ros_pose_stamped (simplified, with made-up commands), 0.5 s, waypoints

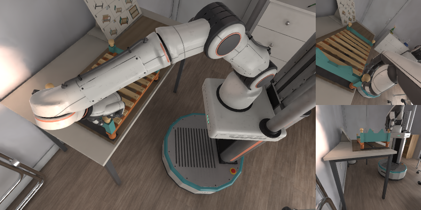R 618 164 987, 0 1 -100, -52 -85 -1, 29, tips 21 40 177, 34 90 178, 9 91 179, -14 60 79, -31 60 72. Base. Camera 460 498 1617, -5 -54 -84, -100 -2 8
pose: {position: {x: 0.6179, y: 0.1636, z: 0.9871}, orientation: {x: -0.962, y: 0.272, z: 0.000, w: 0.006}}
gripper: {position: 0.0294}
thumb: {thumb_x: 0.0213, thumb_y: 0.0402, thumb_z: 0.1770}
index: {index_x: 0.0337, index_y: 0.0904, index_z: 0.1782}
middle: {middle_x: 0.0088, middle_y: 0.0913, middle_z: 0.1785}
ring: {ring_x: -0.0140, ring_y: 0.0599, ring_z: 0.0795}
little: {little_x: -0.0312, little_y: 0.0597, little_z: 0.0719}
base: {forward: 0.0000, left: 0.0000, turn_left: 0.000}

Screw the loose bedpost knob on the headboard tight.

pose: {position: {x: 0.6175, y: 0.1644, z: 0.9876}, orientation: {x: -0.968, y: -0.250, z: -0.001, w: 0.004}}
gripper: {position: 0.0345}
thumb: {thumb_x: 0.0214, thumb_y: 0.0384, thumb_z: 0.1770}
index: {index_x: 0.0338, index_y: 0.0933, index_z: 0.1782}
middle: {middle_x: 0.0088, middle_y: 0.0941, middle_z: 0.1785}
ring: {ring_x: -0.0140, ring_y: 0.0582, ring_z: 0.0872}
little: {little_x: -0.0303, little_y: 0.0562, little_z: 0.0792}
base: {forward: 0.0000, left: -0.0001, turn_left: 0.000}
